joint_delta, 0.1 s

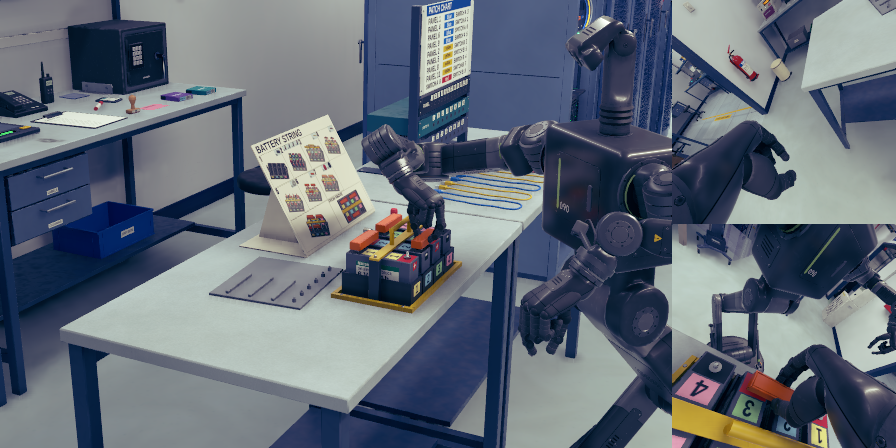R joints 59 59 -45 114 119 -101 -69, 306 -225 123, -2 1 -100, -62 79 2, 19, tips 14 26 124, 22 60 126, 6 61 126, -10 43 56, -22 41 51. L joints 72 97 -67 130 78 -58 28, 365 370 129, 0 0 -100, -99 17 0, 6, tips 16 -32 124, 16 -62 126, 6 -43 74, -10 -40 66, -22 -39 59. Torso joints 300. Base. Camera 1124 1567 792, -30 -90 -31, -95 32 0

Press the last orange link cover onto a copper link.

R503499502499502500502485t502520494i499488496m499489496r500500500l500500500 L500500499500500501500501t500500500i500500500m500500500r500500500l500500499 B500500500
